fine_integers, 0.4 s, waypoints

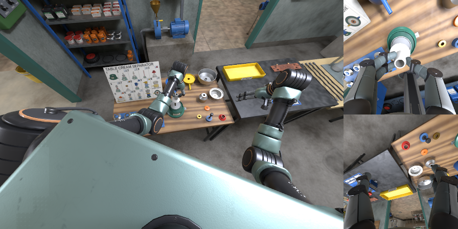R 607 -263 335, 27 3 -96, -9 100 0, 126, tips 0 -75 146, 12 74 147, -12 74 147. L 578 169 213, 2 4 -100, 0 -100 -4, 16, tips 0 17 145, 12 -16 146, -12 -16 145. Base. Camera 113 22 872, 42 17 -89, 37 -93 0
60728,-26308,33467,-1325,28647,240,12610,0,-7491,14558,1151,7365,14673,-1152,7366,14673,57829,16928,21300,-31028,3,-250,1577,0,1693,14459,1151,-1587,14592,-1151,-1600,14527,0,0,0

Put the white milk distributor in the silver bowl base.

60767,-26244,33430,-1326,28651,237,12610,0,-7487,14560,1152,7360,14675,-1151,7360,14675,57533,17031,17106,-31009,9,-223,79,0,272,13897,1152,-603,14255,-1152,-594,14214,-14,7,2
